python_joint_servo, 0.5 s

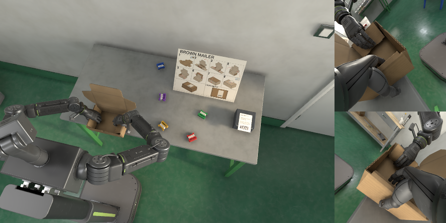R joints 47 45 -81 97 86 -44 -51, 414 -98 821, 0 1 -100, 2 100 1, 53, tips 13 7 105, 18 71 106, 3 72 106, -11 71 102, -23 72 92. L joints 47 40 -82 94 74 -50 -41, 412 95 799, -1 15 -99, -1 99 15, 49, tips 13 -9 104, 17 -72 105, 4 -69 105, -10 -66 102, -23 -67 91. Torso joints 801. Base. Camera -38 -548 2237, 39 12 -91, 24 -97 -3
right.servo_j([0.817, 0.781, -1.418, 1.687, 1.506, -0.760, -0.885])
right.gripper.move(0.053)
right.move_thumb(0.013, 0.007, 0.105)
right.move_index(0.018, 0.071, 0.106)
right.move_middle(0.003, 0.072, 0.106)
right.move_ring(-0.011, 0.071, 0.102)
right.move_little(-0.023, 0.072, 0.092)
left.servo_j([0.817, 0.690, -1.433, 1.643, 1.300, -0.875, -0.716])
left.gripper.move(0.049)
left.move_thumb(0.013, -0.009, 0.104)
left.move_index(0.017, -0.072, 0.105)
left.move_middle(0.004, -0.069, 0.105)
left.move_ring(-0.010, -0.066, 0.102)
left.move_little(-0.023, -0.067, 0.091)
torso.move(0.801)
base.move(0.000, 0.000, 0.000)

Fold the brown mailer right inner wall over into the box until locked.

right.servo_j([0.821, 0.773, -1.425, 1.682, 1.489, -0.765, -0.869])
right.gripper.move(0.032)
right.move_thumb(0.014, 0.020, 0.103)
right.move_index(0.018, 0.062, 0.105)
right.move_middle(0.004, 0.067, 0.105)
right.move_ring(-0.011, 0.064, 0.102)
right.move_little(-0.023, 0.065, 0.092)
left.servo_j([0.817, 0.684, -1.440, 1.635, 1.286, -0.880, -0.708])
left.gripper.move(0.048)
left.move_thumb(0.013, -0.010, 0.104)
left.move_little(-0.023, -0.068, 0.092)
